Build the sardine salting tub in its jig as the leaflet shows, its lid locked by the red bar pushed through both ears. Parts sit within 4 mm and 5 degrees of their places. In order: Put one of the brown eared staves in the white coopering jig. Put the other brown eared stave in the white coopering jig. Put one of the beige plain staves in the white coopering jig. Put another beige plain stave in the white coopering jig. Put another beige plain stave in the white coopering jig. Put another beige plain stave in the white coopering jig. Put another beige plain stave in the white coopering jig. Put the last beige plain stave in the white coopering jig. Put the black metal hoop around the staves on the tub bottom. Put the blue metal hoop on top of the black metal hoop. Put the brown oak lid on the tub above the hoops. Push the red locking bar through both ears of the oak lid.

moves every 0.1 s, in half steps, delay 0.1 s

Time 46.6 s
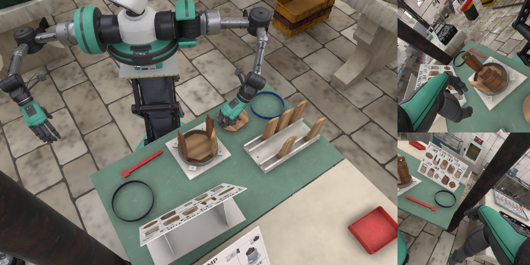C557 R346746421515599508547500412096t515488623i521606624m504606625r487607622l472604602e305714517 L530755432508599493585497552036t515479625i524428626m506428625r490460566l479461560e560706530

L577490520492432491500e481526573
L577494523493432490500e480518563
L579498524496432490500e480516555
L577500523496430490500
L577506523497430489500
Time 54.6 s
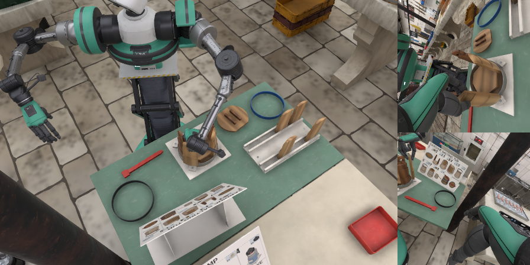C557 R346746421515599508547500412096t515488623i521606624m504606625r487607622l472604602e305714517 L485770409464593504479496402009t516465625i524441626m507440625r490457556l478458551e525700455

L503500506501498499500
L507502513502496496500
L508504517502496496500
L508504517
L507502516501498499500
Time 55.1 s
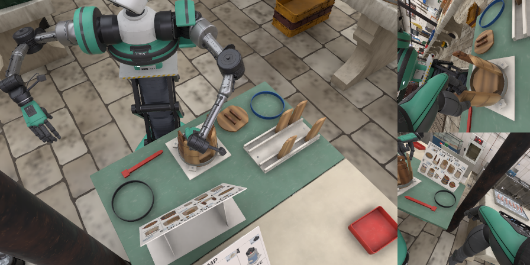C557 R346746421515599508547500412096t515488623i521606624m504606625r487607622l472604602e305714517 L486771411466594504481497402009t516465625i524441626m507440625r490457556l478458551e527700456

L505502511
L501500507
L500500503
hold
hold
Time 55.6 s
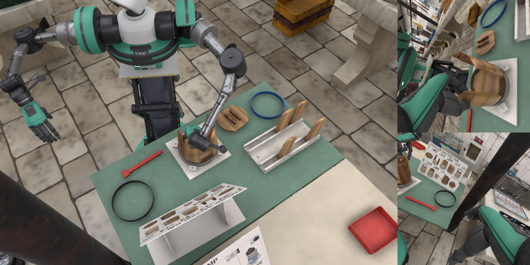C557 R346746421515599508547500412096t515488623i521606624m504606625r487607622l472604602e305714517 L487772413466594504481498402009t516465625i524441626m507440625r490457556l478458551e529700458

hold
L500500503
L501504504
L501508504501502499500
L500510503
